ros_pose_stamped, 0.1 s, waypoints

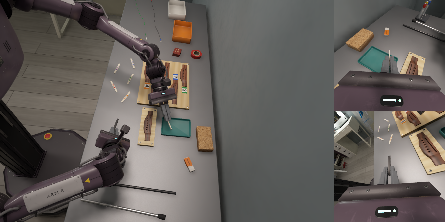R 451 -47 873, -16 80 -57, 92 -8 -37, 7. L 661 43 867, 35 -74 -57, -90 -43 0, 2. Camera 594 -471 1675, 6 56 -82, 99 5 11
right_pose: {position: {x: 0.4510, y: -0.0468, z: 0.8733}, orientation: {x: -0.706, y: -0.537, z: -0.200, w: 0.416}}
right_gripper: {position: 0.0069}
left_pose: {position: {x: 0.6609, y: 0.0432, z: 0.8667}, orientation: {x: 0.749, y: -0.472, z: 0.393, w: 0.248}}
left_gripper: {position: 0.0019}

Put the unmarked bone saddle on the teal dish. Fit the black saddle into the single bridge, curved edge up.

right_pose: {position: {x: 0.4599, y: -0.0437, z: 0.8803}, orientation: {x: -0.735, y: -0.484, z: -0.162, w: 0.446}}
right_gripper: {position: 0.0003}
left_pose: {position: {x: 0.6873, y: 0.0455, z: 0.8648}, orientation: {x: 0.784, y: -0.411, z: 0.411, w: 0.217}}
left_gripper: {position: 0.0000}
